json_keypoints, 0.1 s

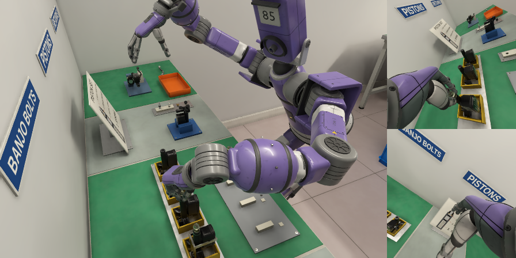R 586 -120 1182, 0 0 -100, 100 0 0, 96, tips 15 -12 123, 21 106 124, 4 106 125, -13 107 122. L 626 287 932, 1 -1 -100, -53 85 -1, 1, tips 13 -40 124, 25 -60 126, 5 -53 123, -10 -43 56. Base. Camera 733 726 1491, -26 -76 -59, -94 35 -4
{"right": {"points": [585.9, -120.5, 1302.1, 528.0, -120.5, 1182.0, 644.0, -120.5, 1182.1], "thumb": [14.9, -12.0, 123.1], "index": [21.1, 105.6, 124.2], "middle": [3.9, 106.3, 125.3], "ring": [-12.5, 106.7, 121.6]}, "left": {"points": [625.1, 287.8, 1051.8, 620.2, 295.9, 931.7, 631.4, 277.8, 931.9], "thumb": [13.5, -40.2, 123.8], "index": [25.4, -60.0, 126.4], "middle": [5.4, -53.2, 122.8], "ring": [-10.3, -43.1, 55.7]}, "base": [0.0, 0.0, 0.000]}

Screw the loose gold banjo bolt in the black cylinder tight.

{"right": {"points": [586.1, -120.6, 1302.0, 528.2, -120.6, 1181.9, 644.2, -120.6, 1182.0]}, "left": {"points": [625.8, 287.2, 1050.9, 620.6, 295.2, 930.9, 631.2, 278.2, 931.0], "thumb": [13.5, -42.2, 123.3], "index": [24.9, -57.5, 125.9], "middle": [5.4, -54.2, 123.3], "ring": [-10.4, -42.8, 56.0]}, "base": [0.0, 0.1, 0.000]}
